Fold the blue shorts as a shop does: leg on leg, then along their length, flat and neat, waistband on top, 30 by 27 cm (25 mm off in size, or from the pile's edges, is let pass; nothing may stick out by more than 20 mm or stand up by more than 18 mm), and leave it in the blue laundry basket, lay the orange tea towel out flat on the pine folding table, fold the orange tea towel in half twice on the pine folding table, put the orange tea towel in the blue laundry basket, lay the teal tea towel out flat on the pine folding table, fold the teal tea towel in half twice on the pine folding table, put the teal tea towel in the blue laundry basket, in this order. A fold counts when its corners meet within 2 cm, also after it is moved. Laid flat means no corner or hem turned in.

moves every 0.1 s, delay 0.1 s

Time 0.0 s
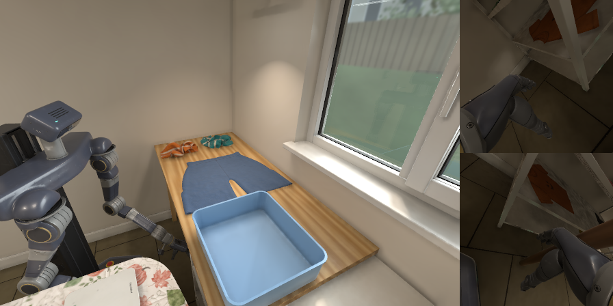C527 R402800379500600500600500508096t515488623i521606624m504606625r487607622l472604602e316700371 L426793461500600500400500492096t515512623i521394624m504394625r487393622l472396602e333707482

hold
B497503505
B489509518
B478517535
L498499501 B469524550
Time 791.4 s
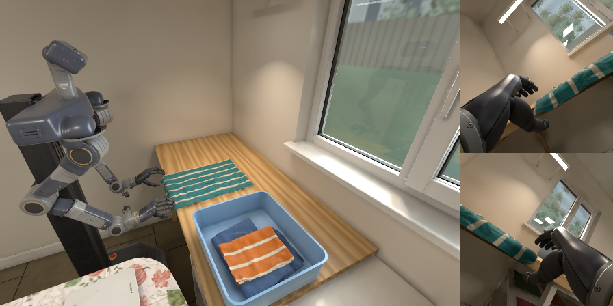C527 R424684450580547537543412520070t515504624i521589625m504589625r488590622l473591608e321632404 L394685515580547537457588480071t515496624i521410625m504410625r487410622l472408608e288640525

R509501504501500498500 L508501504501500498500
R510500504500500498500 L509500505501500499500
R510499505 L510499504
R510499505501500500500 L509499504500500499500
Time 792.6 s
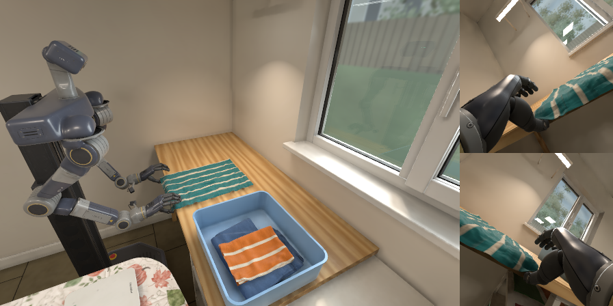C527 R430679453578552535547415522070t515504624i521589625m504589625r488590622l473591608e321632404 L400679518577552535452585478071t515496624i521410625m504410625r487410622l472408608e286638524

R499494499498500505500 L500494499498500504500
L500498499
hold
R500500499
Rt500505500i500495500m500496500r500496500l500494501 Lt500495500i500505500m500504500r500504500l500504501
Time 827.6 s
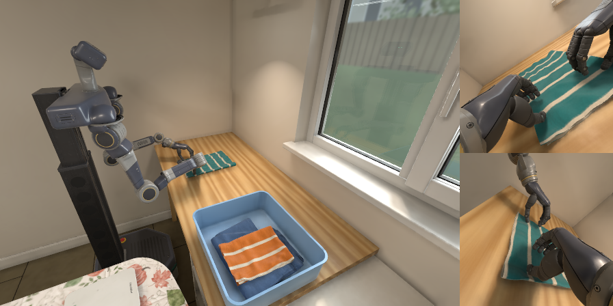C527 R442679533487595528479469593036t515521624i521572626m504572625r487573621l472575609e401653446 L425679570535593491409531473037t515479625i521428625m504427625r487428622l472425609e317655533

R510501495 L511502493 B493509500
R509500495 L510502494 B494508500
R507500496 L508502495t500502500 B494507500
R506501496 L507502495 B495506500
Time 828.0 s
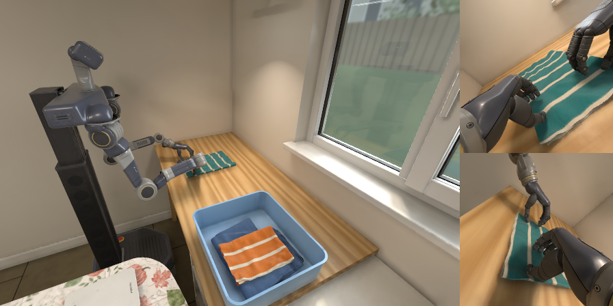C527 R442679533487595528480469593036t515521624i521572626m504572625r487573621l472575609e399652448 L426679570535593490409531473037t515479624i521428625m504427625r487428622l472425609e315656537

R505500496 L506502495t500501500 B496505500
R504500497 L505502496 B497504500
R504501498 L504502497 B498503500
B499502500
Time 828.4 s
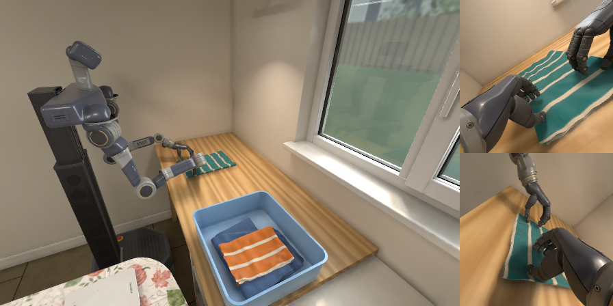C527 R442679533487595528480469593036t515521624i521572626m504572625r487573621l472575609e398652449 L425679570535593490409531473036t515479624i521428625m504427625r487428622l472425609e314656539

hold
Lt500502501
hold
hold
hold
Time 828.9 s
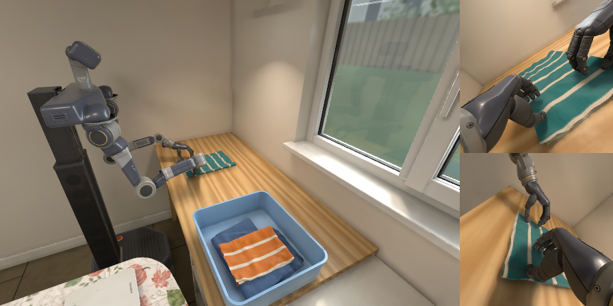C527 R442679533487595528480469593036t515522624i521572626m504572625r487573621l472575609e398652449 L425679570535593491409531473036t515479625i521428625m504427625r487428622l472425609e314656539

R499500500t499497500 L499500500
R497500498 L497500498
R494501495 L495502495t499501500
R490501493500501500500 L492502492
R487502492 L489503491
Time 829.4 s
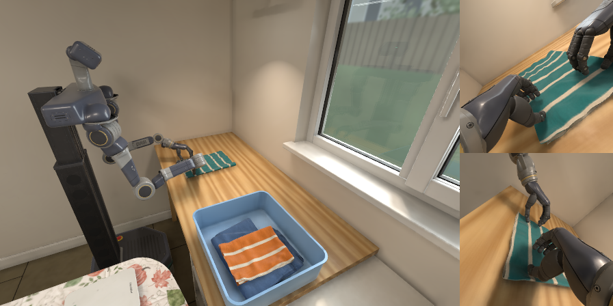C527 R440679531487595529480469593036t514521624i521572626m504572625r487573621l472575609e395653448 L424679569535593491409531473035t515477624i521428625m504427625r487428622l472425609e312656538

R486501491500501500500t501497501 L488503490500501500500t500504500
R486501490t502497501 L488503489
R485501490500501501500 L487502489t500506500
R484500489500501501500t503497501 L485502489t500507501
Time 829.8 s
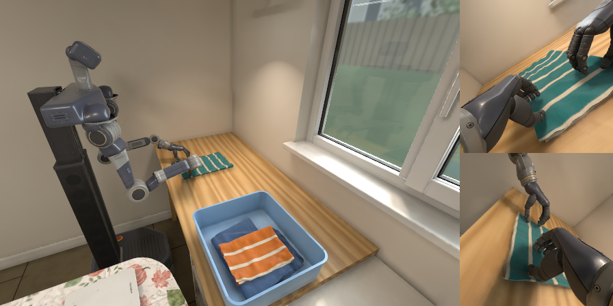C527 R434679528488595529482469593036t514522624i521572626m504572625r487573621l472575609e388655447 L418680565535593490409531474034t515476624i521428625m504427625r487428622l472425609e306654536

R483500489 L484502488500501500500t500507501
R483500489500501500500 L484502488
R482500489t502497500 L484503488t500507501
R482500489 L483503488499501500500
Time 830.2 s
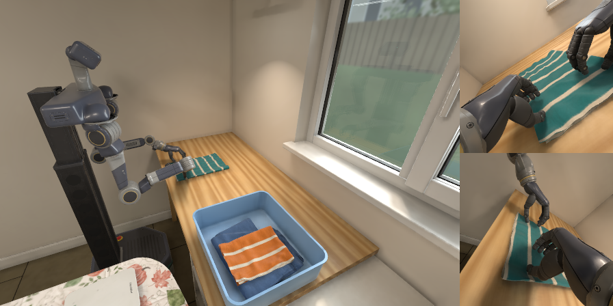C527 R427679523488595529483469594037t515520625i521572626m504572625r487573621l472575609e378657446 L412680560535593490409532474035t515477624i521428625m504427625r487428622l472425609e298651532

R482500489500501500500t501498500 L483503488
R483500489 L483503489500501501500t500507501
R483500490t500499500 L483503489
R483499490 L483503490500501500500t500508501
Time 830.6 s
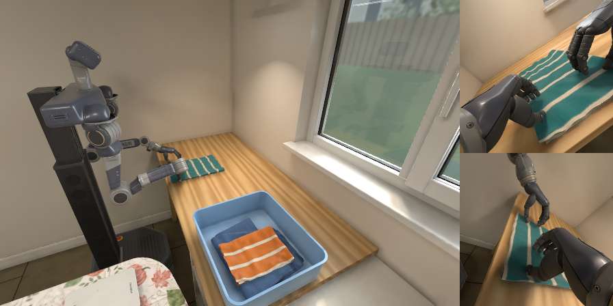C527 R420679518488595529484469594038t516520625i521572626m504572625r487573621l472575609e367657447 L405680556534593490408531475035t515477624i521428625m504427625r487428622l472425609e291647530

R484499491500501500500t500500499 L484502490
R485500492t500501500 L485502491
R486500493 L485503492
R487500494500501500500t499501500 L486503493t499507501
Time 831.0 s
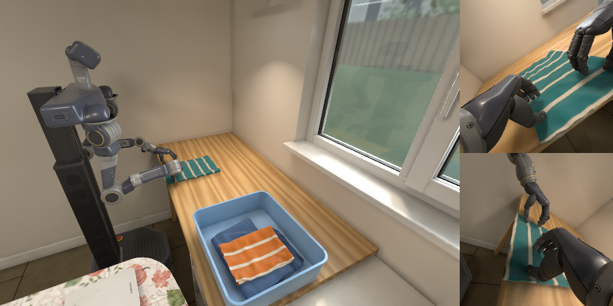C527 R413679515489595529485469594037t516520624i521572626m504572625r487573621l472575609e358656448 L398679552535593489408531476036t516479624i521428625m504427625r487428622l472425609e283642527

R488501494t499501500 L488503494
R489502495 L489503494
R493501497 L492504496
hold
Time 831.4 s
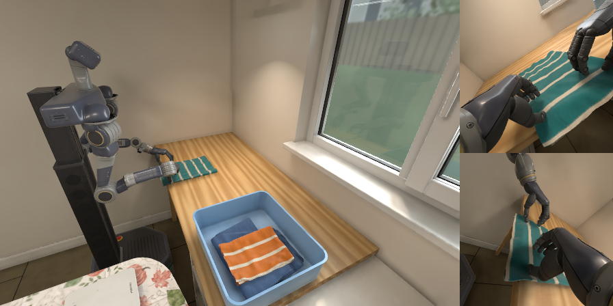C527 R409679513489595530486469594035t514522624i521572626m504572625r487573621l472575609e352655449 L394679550535593489408532476036t516478624i521428625m504427625r487428622l472425609e279638527

R499501500
Rt501499501 Lt498507500
hold
L499503499
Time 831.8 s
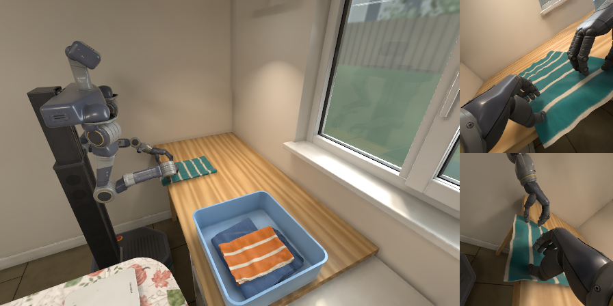C527 R409679513489595529486469594035t514523624i521572626m504572625r487573621l472575609e352655449 L394679550535593489408531476036t515478624i521428625m504427625r487428622l472425609e279638527

Rt502498500 Lt498508501
Rt502497500
hold
Lt499507501
R499497500t501491500i500506500m500506500r500506500l500506500 L499500499t499514500i500493500m500493500r500492500l500493500
R498487499500501501500t502480500i500514500m500514500r500513500l500514500 L498490499t499525499i500485500m500485500r500484500l500485500
R498480499500504501500t501479499i500516500m500516500r500514500l500515499 L497483498t499528498i500484500m500485500r500484500l501487500
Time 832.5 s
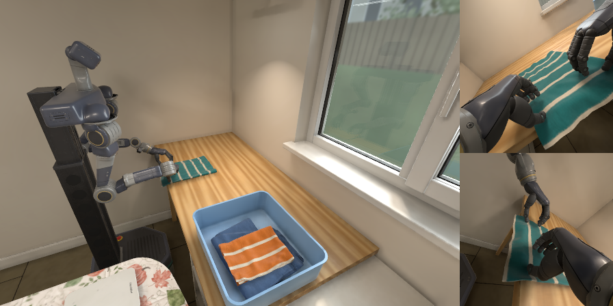C527 R409679513489595529486469594039t516520624i521573626m504573625r487574621l472576609e352655449 L394679550534593489408531476040t515481625i521426625m504426625r487426622l472424609e279638526

R499483498501509500500t499489500r500511500 L498484498501499499500t500513499r500490499
R499490498501513501500t499498500 L498490499501498499500t501498500
R500493498501515501500 L498493499501498499500t501491501l500499500
R500494498501516501500r500501500 L499495499l500498500
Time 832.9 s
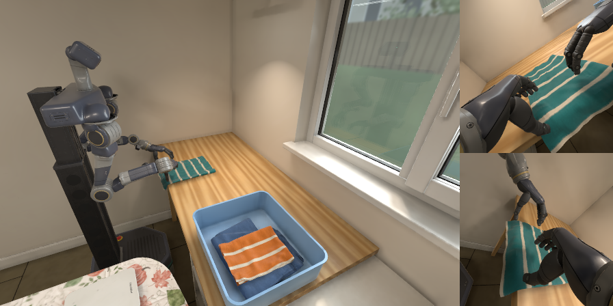C527 R408672512491595531498468595072t515502624i521589626m504589625r487589622l472591608e348654450 L393673550535593490409532475077t514503624i521411625m504411625r487411622l473411609e278636524

R500495497501516501500 L499496499500498499500
R500496497502515501500 L499496499500498499500l500499500
R500497498502515501500 L499497498501498499500
R500497498501515501500e477487496 L498498498501498500500
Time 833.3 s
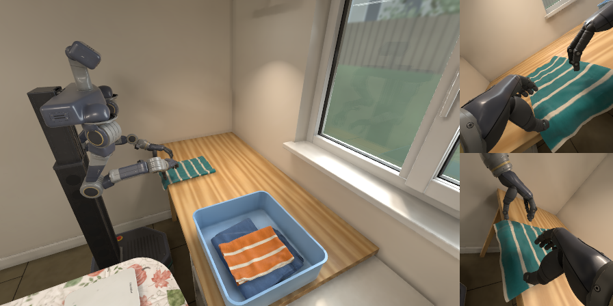C527 R409670511498594535524466591071t515504624i521589626m504589625r487590622l472591608e333648452 L393671550537593492410533472071t515496624i521411625m504411625r487410621l473410609e277634521

R499497497501515501500e478487489 L498498499501498500500
R499499496501515501500e477485489 L498498498501498499500
R499499496502515500500e476482489 L497498498501498498500
R499498496503515498500e475480488 L497497498501498497500
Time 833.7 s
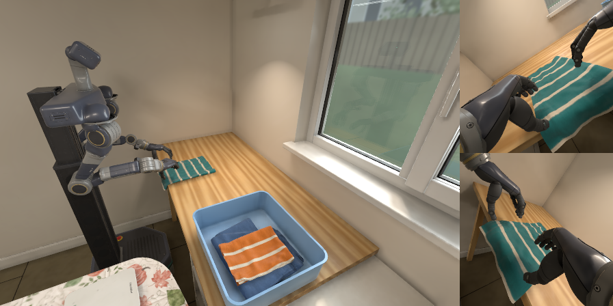C527 R409669510505593536545465582071t515504624i521589626m504589625r487590622l472591608e323641448 L392670549538592495411535470071t515496624i521411625m504411625r487410621l473409608e276632518

R498499495503515498500e475478486 L496498498501498497500
R497499493503515498500e477476486 L496498498501497497500
R497499493503515498500e479475486 L495499497501497497500
R497499493503515498500e481475488 L494499497501498497500
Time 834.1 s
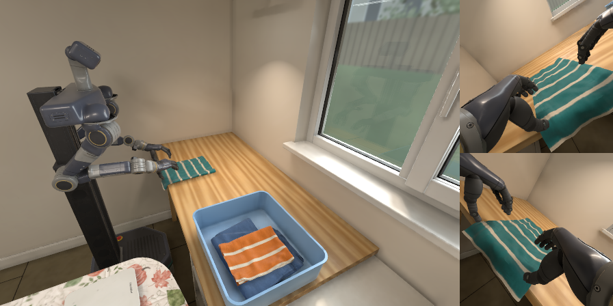C527 R408668508517591538561460568071t515504624i521589626m504589625r487590622l472591608e313631442 L390669548542591498414539467071t515496624i521411625m504411625r487410621l473409608e273627515

R496499493503515498500e482474492 L494499497502498497500
R496500493503515499500e484475493 L494499498502497497500
R496500493503515499500e486476494 L493500497501498497500
R495500493503514497500 L493500496501498496500
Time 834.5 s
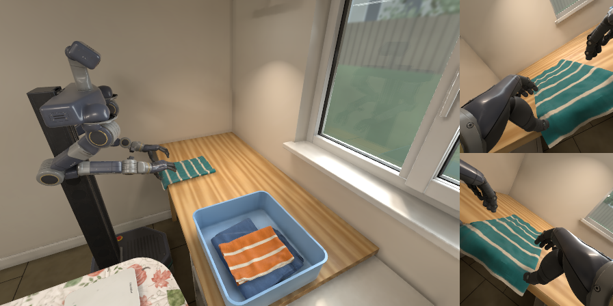C527 R407668505527589537574456551071t515504624i521589626m504589625r487590622l472591608e306620439 L388668547547588501417544465071t515496624i521411625m504411625r487410621l473409608e269621514

R494501493504512495500 L492501496502498495500
R491502493505508493500 L489502495504499493500
R487505492505504490500 L485505493505499489500
R484508491506502487500 L483508491506499487500
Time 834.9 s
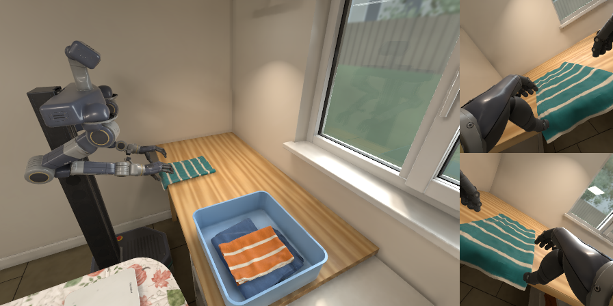C527 R404668502538584538577448537071t515504624i521589626m504589625r487590622l472591608e306616429 L384669546553585505422551465071t515496624i521411625m504411625r487410621l473409608e265616517

R483510491507501486500e539510447 L483510491507500486500
R485512492507500486500e535513465 L485512492507500486500
R490514495506500486500e528517483 L490515496507500486500
R495517498506501486500e525523496 L495518498507500486500
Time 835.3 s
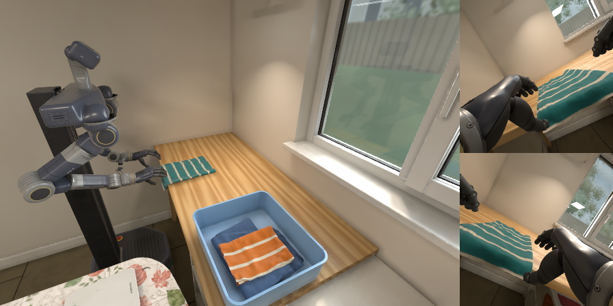C527 R397673498556569546564429529071t515504624i521589626m504589625r487590622l472591608e324622405 L377673542571569514436572471071t515496624i521411625m504411625r487410621l473409608e261615528

R498524500507501486500e523528505 L499523500506500486500
R500524501506500488500 L501524500505500488500
R501514501503500493500 L501514500503500494500
R501504500 L500504500
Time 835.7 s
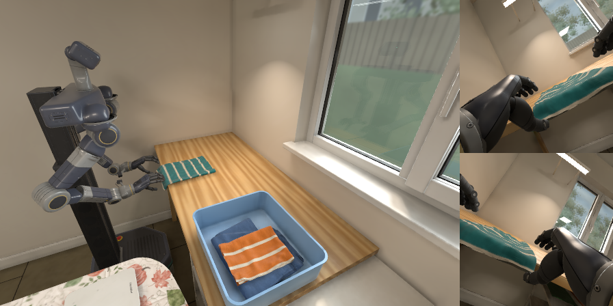C527 R396681498568552551549415522071t515504624i521589626m504589625r487590622l472591608e332632407 L376682542583553519452585478071t515496624i521411625m504411625r487410621l473409608e266626531

L500500500500500500500
hold
hold
hold
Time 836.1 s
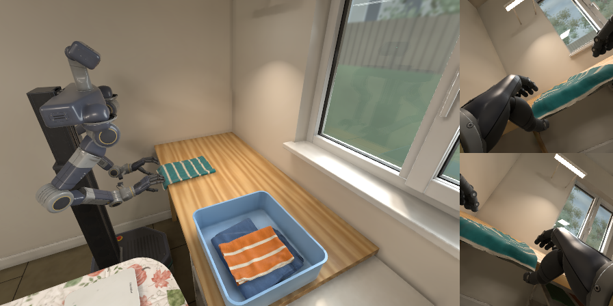C527 R397682498569552551548415522071t515504624i521589626m504589625r487590622l472591608e332632407 L376682542583552519452585478071t515496624i521411625m504411625r487410621l473409608e266626531

R501501501 L501501501
L501501502
L501501501
R500501500
hold
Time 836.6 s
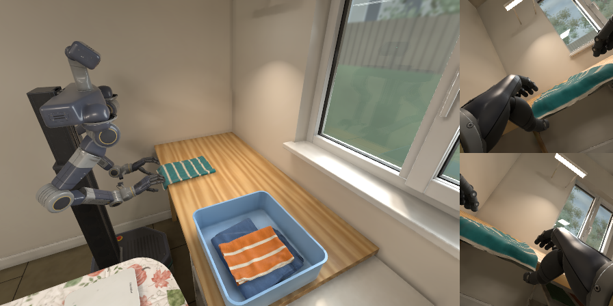C527 R397682498569552550548415522071t515504624i521589626m504589625r487590622l472591608e332632408 L377683542583552519452585478071t515496624i521411625m504411625r487410621l473409608e267626531

hold
R502505499501500498500 L501505501502500498500
R504510499502500496500 L502510502503500495500
R505510500502500495500 L504510502502500495500
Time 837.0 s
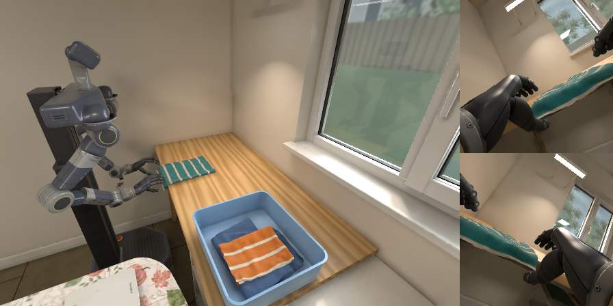C527 R397684498570550551546414521071t515504624i521589626m504589625r487590622l472591608e333634409 L377684543584550520454586479071t515496624i521411625m504411625r487410621l473409608e269629532

R505507500502500495500 L505508502502500495500
R507505501502500496500 L506506503502500496500
R508504503502500497500 L507504503502500497500
R509503505501500498500 L508502504501500498500
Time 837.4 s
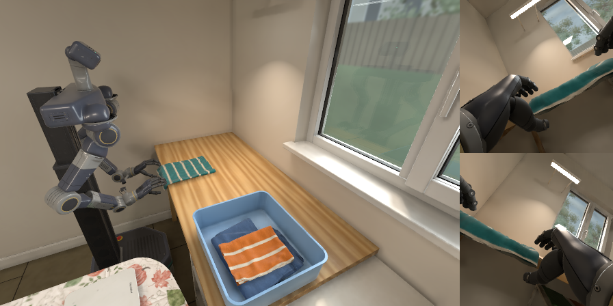C527 R400686498573543552540410518071t515504624i521589626m504589625r487590622l472591608e336638412 L379687544588543521460590482071t515496624i521411625m504411625r487410621l473409608e273634533

R510502505501500498500 L509502505501500498500
R510501505501500498500 L509501505
R510500505 L509500504500500499500
R511499505 L510499504
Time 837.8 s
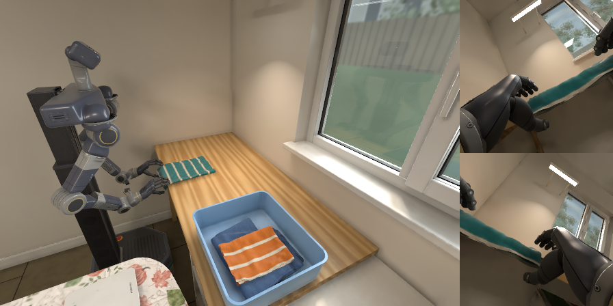C527 R404687501575540553537409517071t515504624i521589626m504589625r487590622l472591608e339641414 L383688546589540521463591483071t515496624i521411625m504411625r487410621l473409608e276637534

R511498505 L510499505
R507498504 L507497504
R503497502 L504496502
R501494500 L501493500500500501500
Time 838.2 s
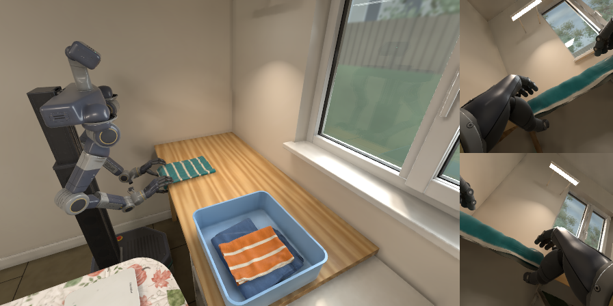C527 R408686503574540553537409517071t515504624i521589626m504589625r487590622l472591608e339642415 L387687547589540521463591483071t515496624i521411625m504411625r487410621l473409608e277638534

R499491499499500501500 L499489499
R498490499498500503500 L498489499499500502500
R498490499498500504500 L497489499498500504500
R497490498498500504500 L497489499498500505500
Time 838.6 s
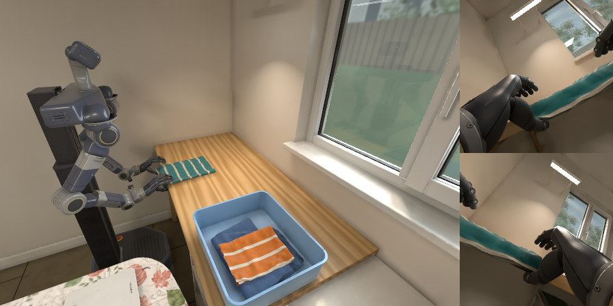C527 R408682502573544552540410519071t515504624i521589626m504589625r487590622l472591608e337639412 L387683547588543521460590482071t515496624i521411625m504411625r487410621l473409608e273634533

R497489498498500505500 L498489499497500506500
R497489499497500507500 L499489499496500507500
R498489500496500508500 L499490499496500507500
R499493500 L499493500498500505500
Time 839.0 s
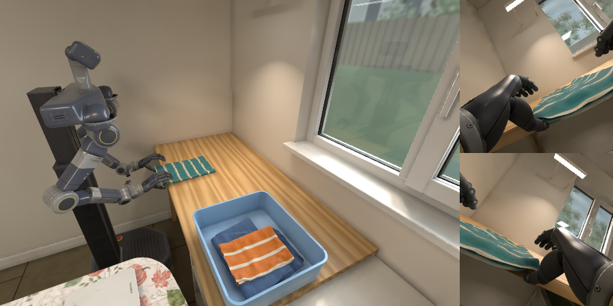C527 R406678502569552550548415522071t515504624i521589626m504589625r487590622l472591608e331633409 L386678546583552519452585478071t515496624i521411625m504411625r487410621l473409608e268628531

hold
R500500500500500501500 L500500500
hold
hold
